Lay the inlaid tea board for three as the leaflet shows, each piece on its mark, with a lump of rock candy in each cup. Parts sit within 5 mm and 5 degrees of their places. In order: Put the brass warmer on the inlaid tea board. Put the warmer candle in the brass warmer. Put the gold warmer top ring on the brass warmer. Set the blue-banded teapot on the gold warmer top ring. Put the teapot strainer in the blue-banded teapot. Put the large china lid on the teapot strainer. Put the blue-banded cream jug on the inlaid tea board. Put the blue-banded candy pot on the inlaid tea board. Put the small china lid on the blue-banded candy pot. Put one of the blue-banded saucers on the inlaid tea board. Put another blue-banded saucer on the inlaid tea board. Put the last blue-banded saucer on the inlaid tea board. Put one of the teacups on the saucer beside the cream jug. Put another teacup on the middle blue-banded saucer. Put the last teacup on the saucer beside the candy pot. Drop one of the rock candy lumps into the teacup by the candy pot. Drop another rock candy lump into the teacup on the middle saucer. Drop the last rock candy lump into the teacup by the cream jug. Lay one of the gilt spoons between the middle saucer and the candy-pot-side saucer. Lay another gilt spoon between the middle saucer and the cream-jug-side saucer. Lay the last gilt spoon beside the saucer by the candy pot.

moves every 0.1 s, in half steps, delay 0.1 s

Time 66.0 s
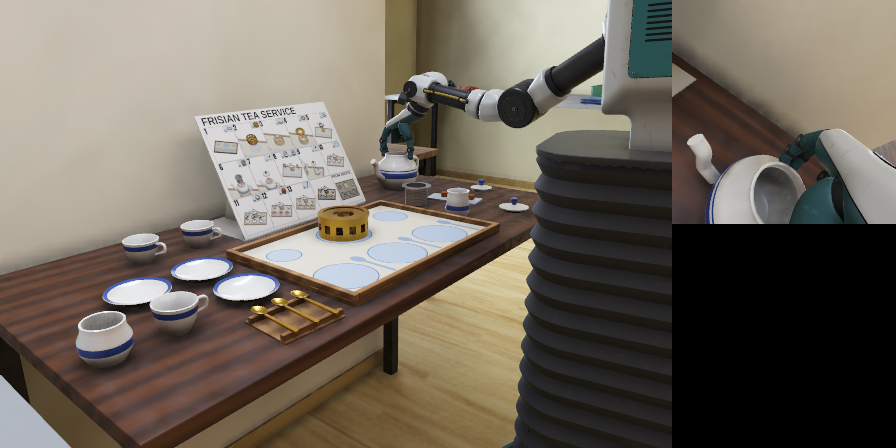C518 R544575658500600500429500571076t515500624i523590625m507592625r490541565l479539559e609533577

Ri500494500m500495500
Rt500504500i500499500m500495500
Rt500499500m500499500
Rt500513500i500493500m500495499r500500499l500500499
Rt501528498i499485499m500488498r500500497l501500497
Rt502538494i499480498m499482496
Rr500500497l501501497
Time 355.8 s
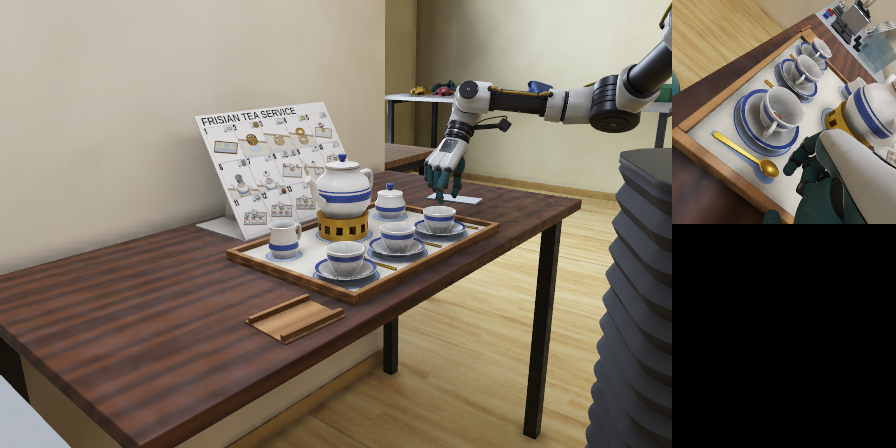C518 R565587568499600507437505423032t518516620i515584623m506544574r490540566l479539560e647531544

Rt499478500
Rt499490498i501507498
Rt499496499
Ri500503499
R501498499
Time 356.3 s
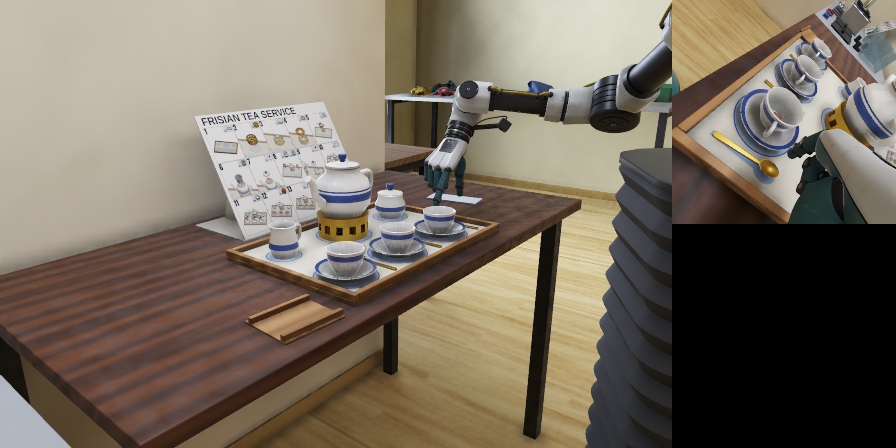C518 R565587568499600507437505423071t515488623i515605624m506544574r490540566l479539560e647531544

R501508499
R500520497
R500528497
R500530497
R500526497
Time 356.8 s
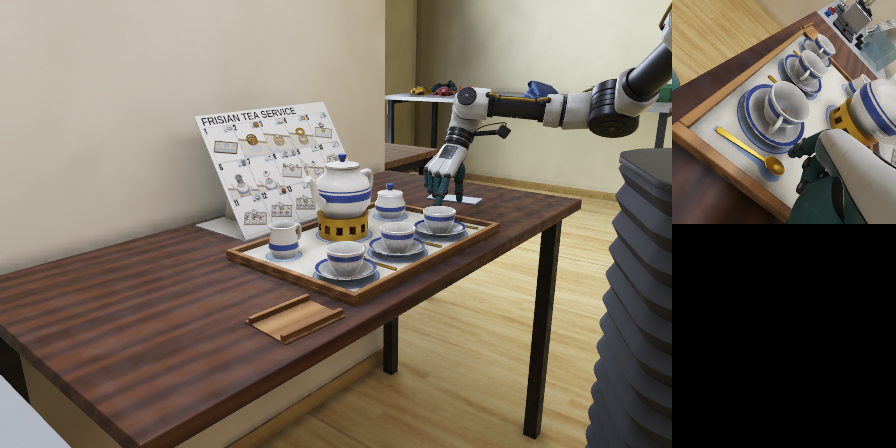C518 R565591568499600507437505423072t515488623i515606624m506544574r490540566l479539560e645534543

R500518497
R500508497
hold
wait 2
R504496502
R506496503
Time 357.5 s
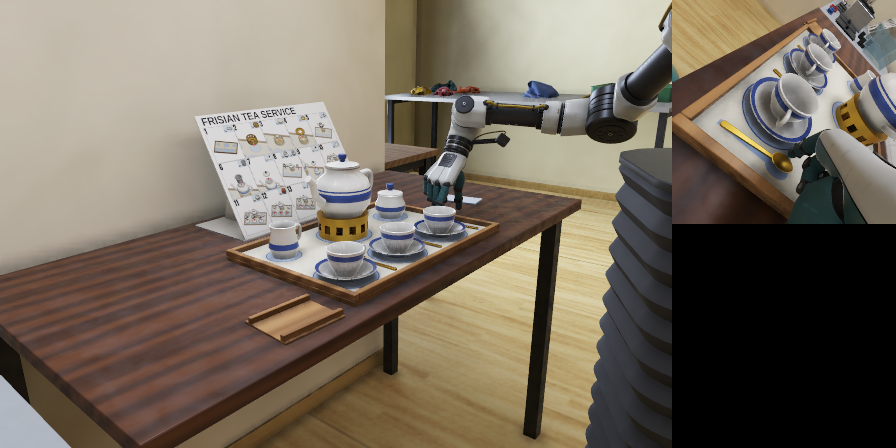C518 R565595568499600507437505423072t515488623i515606624m506544574r490540566l479539560e644536541

R507496504
R507496502
R508496503
R508496503
R508496503
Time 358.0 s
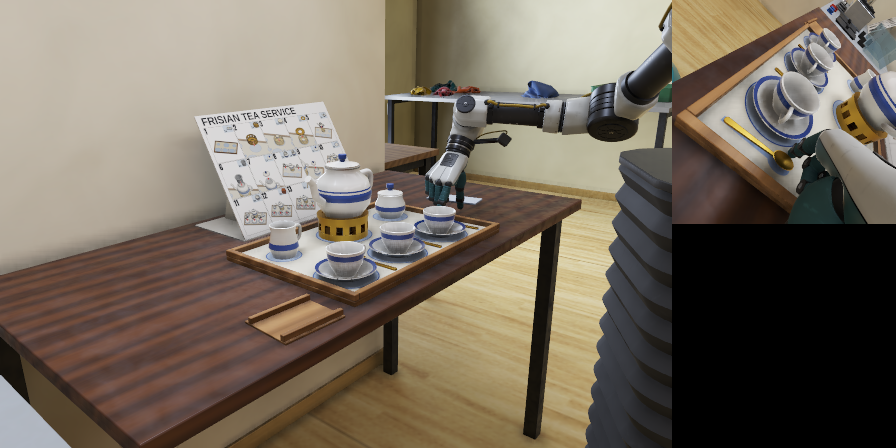C518 R566595569499600507437505423072t515488623i515606624m506544574r490540566l479539560e645535542

R507498502
hold
hold
R501496499
hold
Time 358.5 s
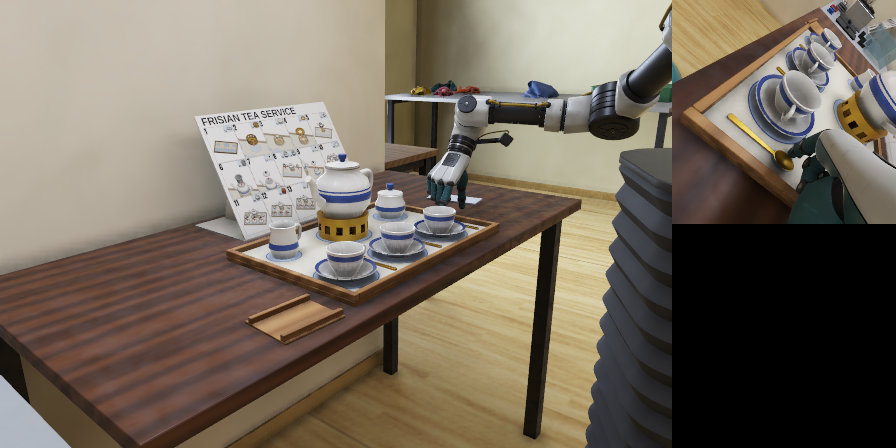C518 R567595570499600507437505423072t515488623i515606624m506544574r490540566l479539560e645535542

hold
R500478497
R500456497
R500428497
R503412500
R509402521496500498500
